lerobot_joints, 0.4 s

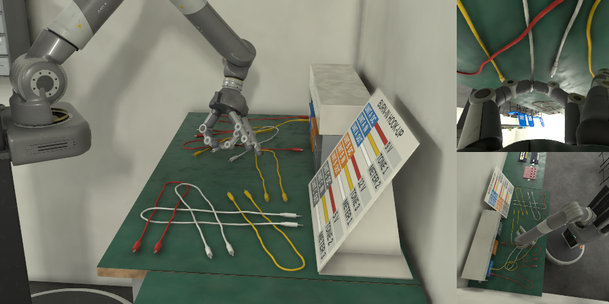R joints -6 39 -9 99 -34 76 48, 520 -91 31, -38 -27 -89, 43 -90 9, 2, tips 0 -15 159, 30 120 161, 0 10 161, -30 126 156. Torso joints 677. Base. Camera -120 -1391 560, 43 83 -35, 89 -46 0
{"j1.pos": -5.6, "j2.pos": 38.7, "j3.pos": -9.5, "j4.pos": 99.5, "j5.pos": -33.5, "j6.pos": 76.2, "j7.pos": 48.4, "grip.pos": 1, "thumb_x.pos": 0.0, "thumb_y.pos": -15.3, "thumb_z.pos": 158.5, "index_x.pos": 30.3, "index_y.pos": 120.2, "index_z.pos": 161.0, "middle_x.pos": 0.0, "middle_y.pos": 9.8, "middle_z.pos": 161.0, "ring_x.pos": -30.3, "ring_y.pos": 125.7, "ring_z.pos": 155.8, "t1.pos": 676.8, "forward.pos": 0.0, "left.pos": 0.0, "turn_left.pos": 0.0}

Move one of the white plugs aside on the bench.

{"j1.pos": -2.1, "j2.pos": 34.2, "j3.pos": -12.4, "j4.pos": 108.7, "j5.pos": -28.9, "j6.pos": 72.2, "j7.pos": 53.9, "grip.pos": 0, "thumb_x.pos": 0.0, "thumb_y.pos": -7.2, "thumb_z.pos": 153.5, "index_x.pos": 30.3, "index_y.pos": 121.7, "index_z.pos": 159.1, "middle_x.pos": 0.0, "middle_y.pos": -4.1, "middle_z.pos": 152.9, "ring_x.pos": -30.3, "ring_y.pos": 125.9, "ring_z.pos": 155.7, "t1.pos": 676.9, "forward.pos": 0.2, "left.pos": 0.0, "turn_left.pos": 0.0}
